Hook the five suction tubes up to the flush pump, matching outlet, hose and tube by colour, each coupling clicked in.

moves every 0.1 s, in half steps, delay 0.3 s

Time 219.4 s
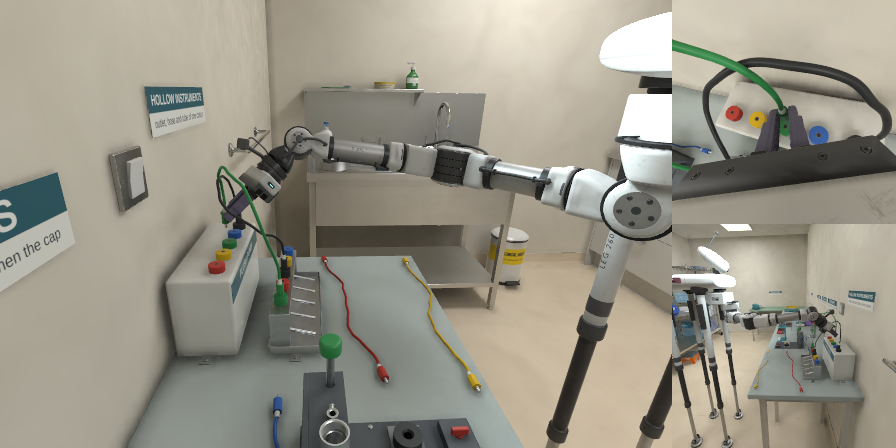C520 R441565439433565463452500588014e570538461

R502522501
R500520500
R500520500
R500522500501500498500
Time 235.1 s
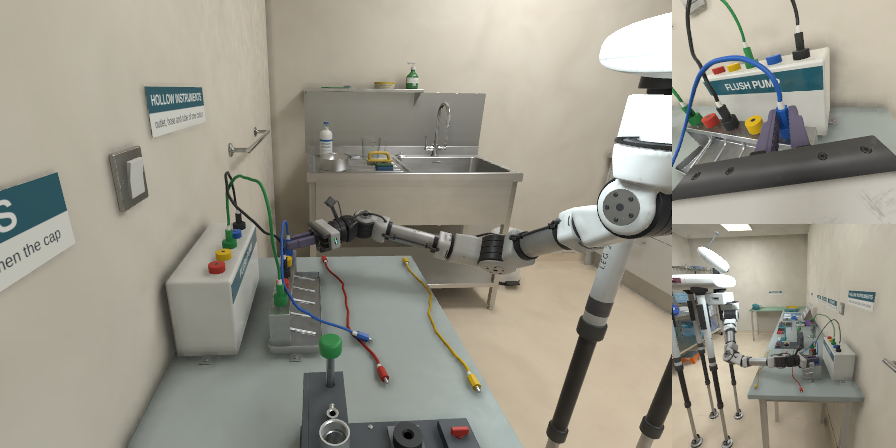C520 R470593467411510456456500590015e608595464

hold
hold
hold
R500504500
hold
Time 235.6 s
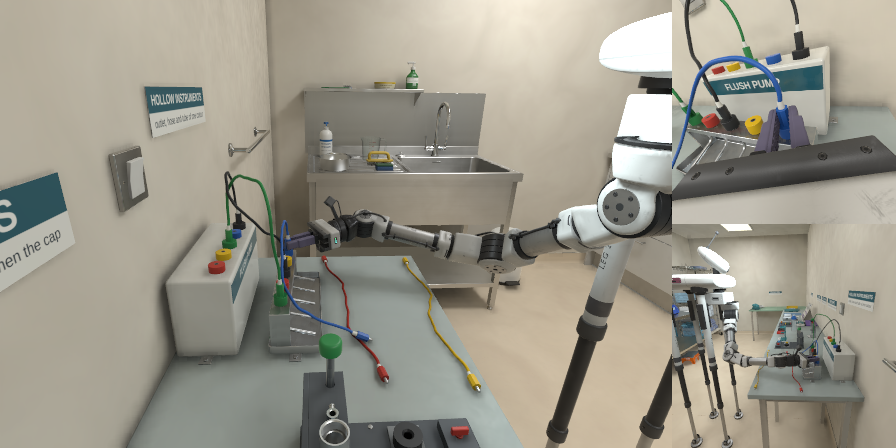C520 R470593467411510456456501590015e608595464

R504502501e507496506
R522494509505500491500e524480524
R544484521511500478500
R563470533513502470500
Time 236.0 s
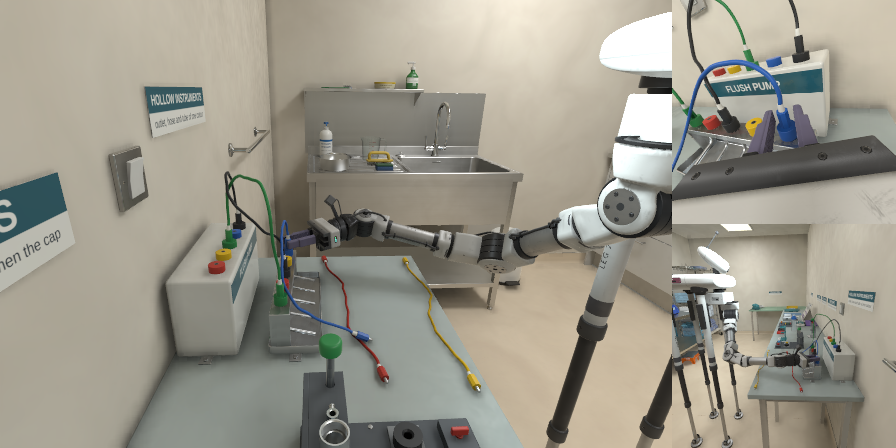C520 R470592468411509456456501590027e607595464

R573460534513506469500
R575460522514508467500
R570466502514510467500
R557482469512510466500
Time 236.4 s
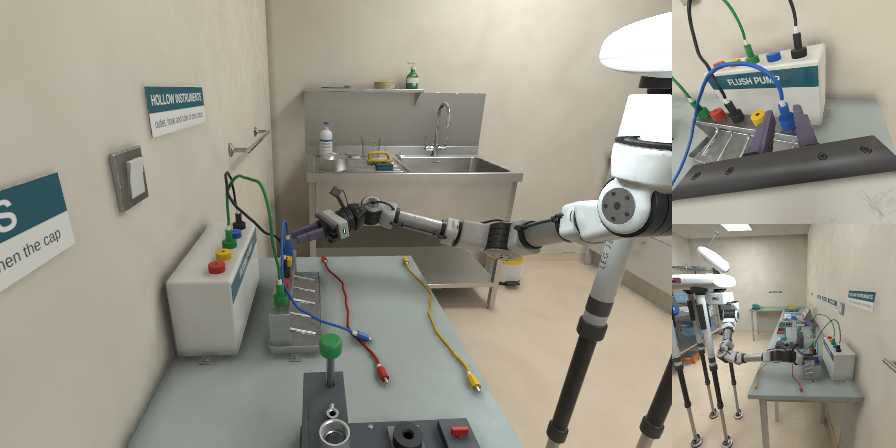C520 R475590471412520457456501590027e615587471

R545500438512512466500
R538516415512514466500
R532522405510514467500
R529524400508514467500
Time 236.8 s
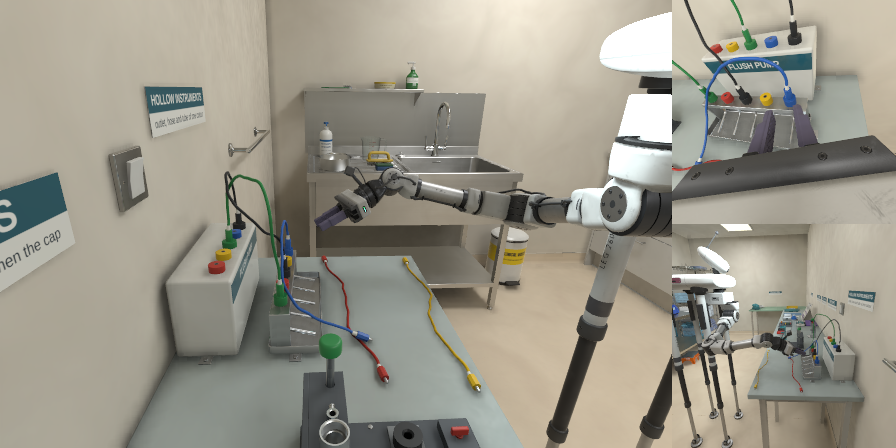C520 R491582474416544466463501593027e629570481

R529526400506516466500e458438507
R531524401506516466500e446450501
R531524401506516466500e436456498
R531522401506516466500e421452493
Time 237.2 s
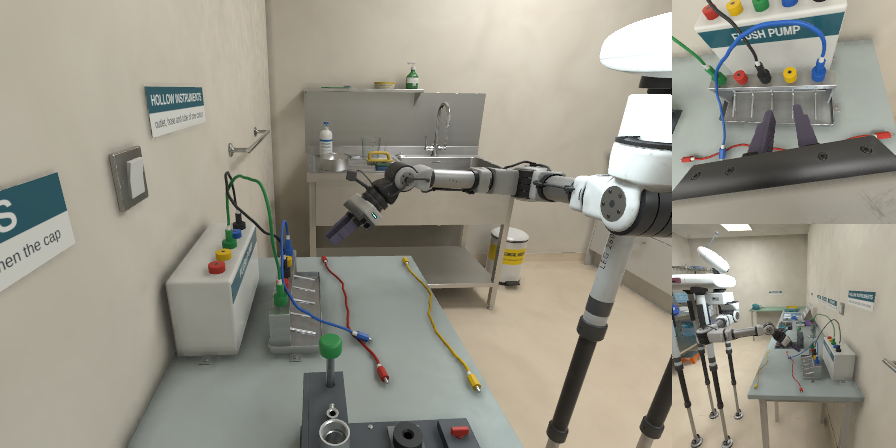C520 R499586454428567480473500596027e630552485

R533530401504518466500
R530536405503518468500
R530546411501518467500
R526550424501516469500
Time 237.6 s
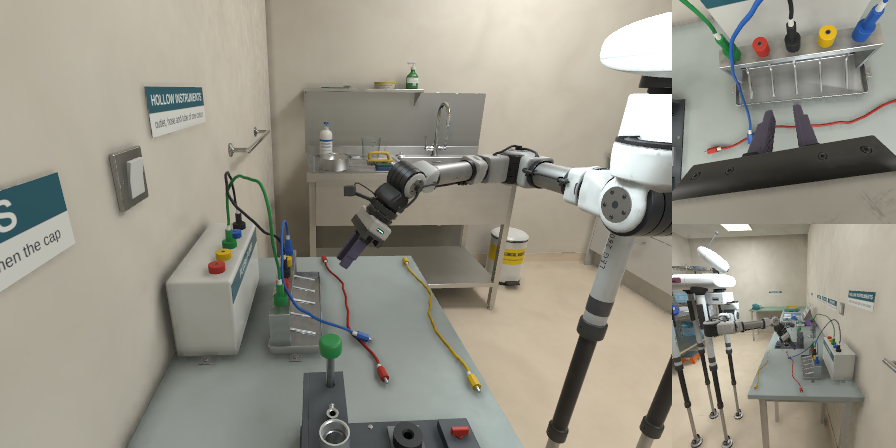C520 R506591434444583491485500599027e617542485

R523550438500514473500
R513532464
R506512487500504494500
hold
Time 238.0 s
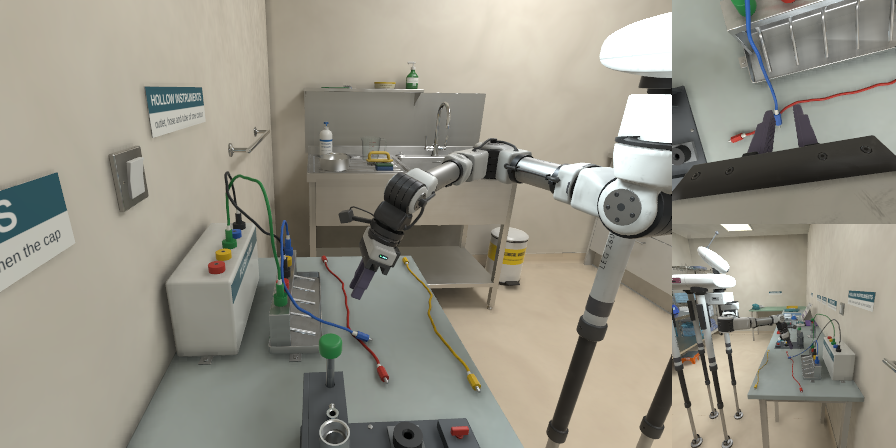C520 R513599416464593499497500600027e599538480

hold
R500510500500500487500
R502520501499500475500
R502526501499502466500
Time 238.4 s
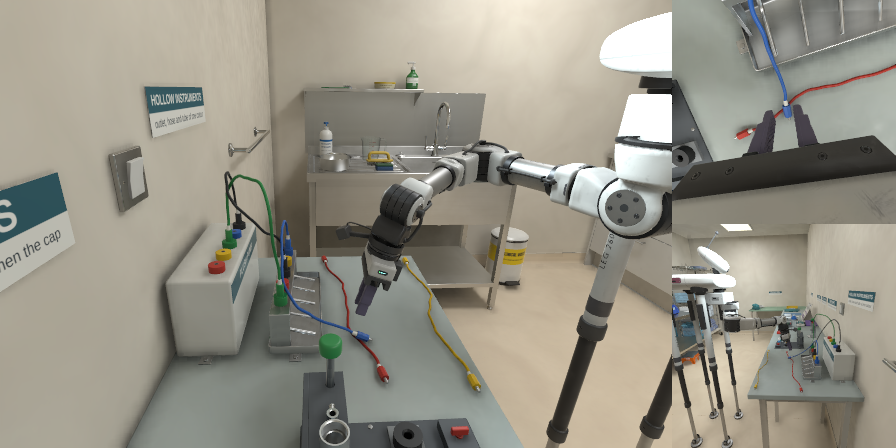C520 R515604411471596501502500600027e593539477

R504526501498502464500
R506524500498502464500
R506524500498502464500
R504524499499502462500
